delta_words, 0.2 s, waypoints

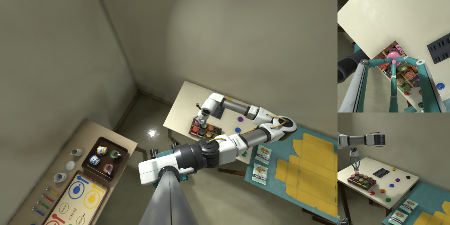R 246 1010 312, 0 100 0, 100 0 0, 8, tips 0 -10 199, 10 6 199, -9 5 200. Base. Camera 1142, 0 93 36, 100 1 0

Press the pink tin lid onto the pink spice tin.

R down 12 near 1 close 8t500513495i482489492m517490492 B500500500
